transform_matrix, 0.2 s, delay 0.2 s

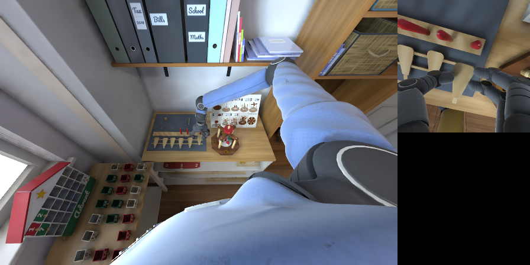R 704 -290 66, 2 2 -100, -22 -98 -3, 32, tips 0 -31 160, 15 28 160, -15 20 160. Base. Head -23 53. Camera 127 -36 980, 55 -23 -80, -39 -92 0
matrix: 0.976 -0.216 0.023 0.704 -0.217 -0.976 0.022 -0.290 0.018 -0.026 -0.999 0.066; gripper: 0.032; thumb: 0.000 -0.031 0.160; index: 0.015 0.028 0.160; middle: -0.015 0.020 0.160
base: 0.000 0.000 0.000
head: -0.403 0.926

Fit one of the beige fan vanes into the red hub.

matrix: 0.968 -0.235 0.085 0.709 -0.245 -0.960 0.137 -0.337 0.049 -0.154 -0.987 0.164; gripper: 0.017; thumb: 0.000 -0.025 0.157; index: 0.015 0.023 0.158; middle: -0.015 0.015 0.158
head: -0.401 0.925
